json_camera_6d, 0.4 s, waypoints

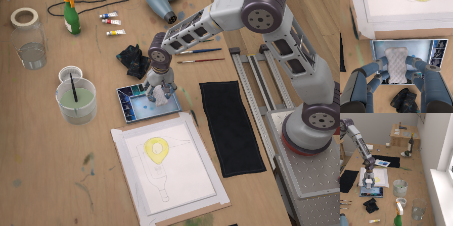R -39 -71 1595, -5 55 83, -95 23 -21, 33, tips 18 -25 147, 18 24 146, -18 25 146, -18 -24 146. Camera 1355, 6 -55 -83
{"arm": {"position": [-0.039, -0.071, 1.595], "rotation": [0.306, 0.803, -0.511, -0.951, 0.227, -0.212], "gripper": 0.033, "thumb": [0.018, -0.025, 0.147], "index": [0.018, 0.024, 0.146], "middle": [-0.018, 0.025, 0.146], "ring": [-0.018, -0.024, 0.146]}}

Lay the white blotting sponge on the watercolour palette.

{"arm": {"position": [-0.061, -0.059, 1.589], "rotation": [0.297, 0.803, -0.517, -0.953, 0.215, -0.213], "gripper": 0.018, "thumb": [0.018, -0.022, 0.145], "index": [0.018, 0.021, 0.145], "middle": [-0.018, 0.021, 0.145], "ring": [-0.018, -0.020, 0.145]}}
